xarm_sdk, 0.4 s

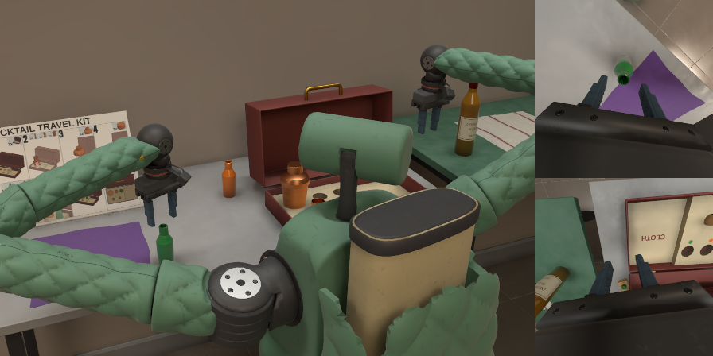R 453 -636 240, 0 0 -100, 0 100 0, 40. L 544 193 146, 0 -1 -100, -21 98 -1, 56. Base. Camera -772 709 956, 75 -48 -45, -54 -84 0
right.set_servo_cartesian([452.9, -635.9, 240.1, 179.9, 0.1, 180.0])
right.set_gripper_position(313)
left.set_servo_cartesian([544.0, 192.9, 146.3, -179.6, 0.0, -167.8])
left.set_gripper_position(436)
base.move(0.0, 0.0, 0.0)

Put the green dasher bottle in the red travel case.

right.set_servo_cartesian([453.3, -636.1, 239.8, 179.8, 0.1, 180.0])
left.set_servo_cartesian([543.8, 192.5, 110.6, -180.0, -0.1, -167.5])
base.move(0.0, -0.1, 0.0)
